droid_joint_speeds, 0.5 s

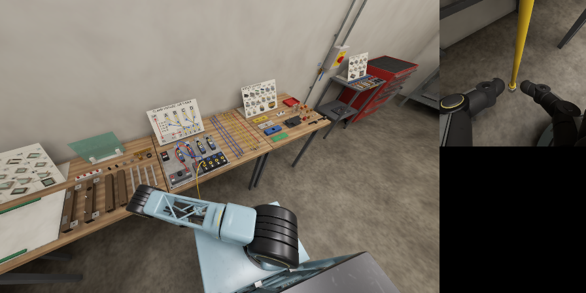R joints -56 98 -8 96 -107 39 -68, 517 197 567, 59 -39 -70, -54 -84 2, 23, tips 0 -25 176, 30 125 157, 0 22 178, -30 125 157. Torso joints 686. Base. Head -17 49. Camera 15 180 1835, 63 -20 -75, -30 -96 0

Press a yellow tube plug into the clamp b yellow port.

[0.00, 0.00, 0.00, -0.01, 0.00, 0.00, 0.00, 0.90, 0.000, 0.005, 0.000, 0.000, 0.000, 0.000, 0.000, -0.008, 0.000, 0.000, 0.000, 0.000, 0.000, 0.000, 0.000, 0.000, 0.00, 0.00]
